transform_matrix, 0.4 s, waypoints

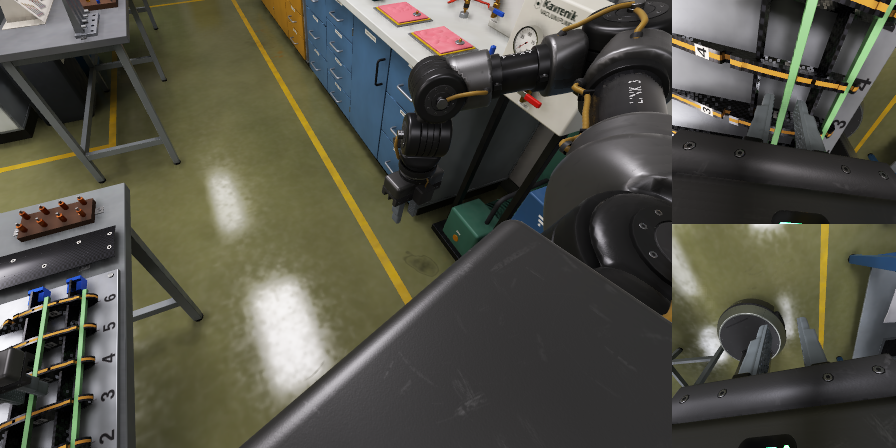R 366 -452 972, 0 0 -100, -19 -98 0, 32. L 528 295 902, 0 0 -100, -29 -96 0, 25. Base. Camera 108 -47 1521, 48 -39 -79, -63 -78 0
right matrix: 0.982 -0.187 -0.002 0.366 -0.187 -0.982 0.004 -0.452 -0.003 -0.004 -1.000 0.972; gripper: 0.032
left matrix: 0.957 -0.291 -0.003 0.528 -0.291 -0.957 -0.002 0.295 -0.002 0.003 -1.000 0.902; gripper: 0.025
base: 0.000 0.000 0.000

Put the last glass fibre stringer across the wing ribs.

left matrix: 0.956 -0.292 -0.003 0.528 -0.292 -0.956 -0.001 0.297 -0.003 0.002 -1.000 0.919; gripper: 0.026
